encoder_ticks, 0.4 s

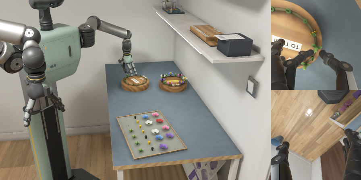R joints -15 135 26 123 -66 37 59, 420 -325 394, 0 0 -100, 0 100 0, 126, tips 0 -75 145, 23 74 147, 0 74 147, -23 74 147. L joints 85 131 -113 77 -64 9 30, -37 754 99, -1 0 -100, -99 13 1, 12, tips 0 17 145, 23 -78 145, 0 -12 146, -23 -84 143. Torso joints 826. Base. Camera 1249 -820 944, -54 71 -45, 80 60 -1
1874,3587,2346,3452,1299,2474,2714,126,0,-75,145,23,74,147,0,74,147,-23,74,147,3016,3544,757,2927,1317,2147,2387,12,0,17,145,23,-78,145,0,-12,146,-23,-84,143,826,0,0,2048

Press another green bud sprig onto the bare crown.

1871,3586,2346,3454,1301,2470,2716,126,0,-75,145,23,74,147,0,74,147,-23,74,147,3004,3585,804,3106,1291,2079,2473,20,0,20,145,23,-96,134,0,-18,146,-23,-96,135,828,0,0,2048
